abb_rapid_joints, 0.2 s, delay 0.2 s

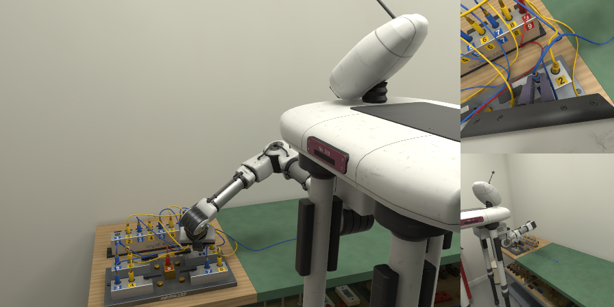R joints -3 100 -110 116 61 -97 135, 623 326 78, 64 -17 -75, -26 -97 0, 13. Torso joints 668. Base. Camera -578 532 774, 92 -25 -29, -27 -96 -2
MoveAbsJ [-2.5,100.3,-109.8,115.6,60.7,-96.9,135.2], vmax, fine, tool0;
g_MoveTo 12.6;
Set_torso [667.5];
Set_base [0.0,0.0,0.0];

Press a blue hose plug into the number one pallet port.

MoveAbsJ [-2.9,99.8,-111.4,114.9,60.1,-95.4,135.5], vmax, fine, tool0;
g_MoveTo 0.0;
